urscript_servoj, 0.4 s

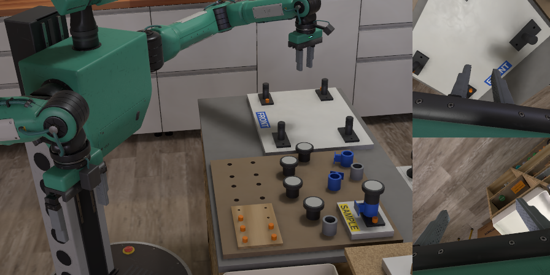R joints 7 111 7 109 114 -96 21, 424 -511 331, 0 0 -100, 0 100 0, 110. L joints 90 82 -75 98 -88 105 -12, 496 561 241, 0 1 -100, -48 -88 0, 34. Torso joints 548. Base. Camera 1037 -1128 942, -42 77 -48, 89 46 -5
servoj([0.1269, 1.9296, 0.1225, 1.9096, 1.9943, -1.6805, 0.3615]) # right
rq_move(0) # right
servoj([1.5783, 1.4293, -1.3120, 1.7157, -1.5366, 1.8333, -0.2127]) # left
rq_move(177) # left
set_torso([0.548])
set_base([0.000, 0.000, 0.0000])

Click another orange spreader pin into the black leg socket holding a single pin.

servoj([0.1275, 1.9287, 0.1219, 1.9100, 1.9938, -1.6803, 0.3617]) # right
servoj([1.6278, 1.3214, -1.3692, 1.8812, -1.4708, 1.8074, 0.0707]) # left
set_base([0.000, 0.000, 0.0004])
